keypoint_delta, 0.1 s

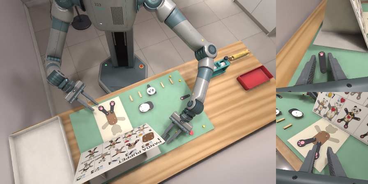R -252 913 296, 66 65 -39, -50 0 -86, 31. L 176 975 116, -55 60 -58, -73 0 69, 37. Base. Camera 1005, 1 92 39, 100 -1 0

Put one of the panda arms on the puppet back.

R500500500 L500500500527501475474501526 B500500500
